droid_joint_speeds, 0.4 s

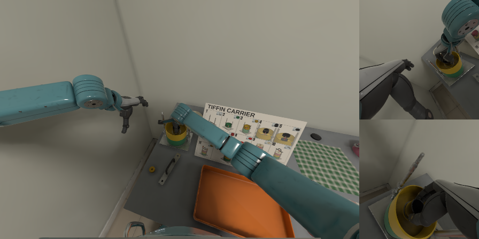R joints 55 0 -57 68 14 -74 55, 575 21 104, -5 7 -100, 100 0 -5, 37, tips 15 19 124, 21 71 126, 4 70 125. L joints 94 54 -91 118 59 -64 54, 495 185 258, 0 0 -100, -95 30 0, 96, tips 15 37 106, 21 -130 107, 4 -130 108. Torso joints 351. Base. Head 0 46. Camera 134 0 628, 69 0 -72, 0 -100 0

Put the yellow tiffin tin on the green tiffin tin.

[-0.01, -0.01, -0.01, -0.03, -0.01, 0.04, 0.00, 0.78, 0.002, 0.001, 0.001, 0.000, 0.000, 0.000, 0.000, 0.000, 0.000, 0.00, 0.00, 0.00, 0.00, 0.00, 0.00, 0.00, 0.00, 0.000, 0.000, 0.000, 0.000, 0.000, 0.000, 0.000, 0.000, 0.000, 0.000, 0.000, 0.000, 0.000, 0.00, 0.00]
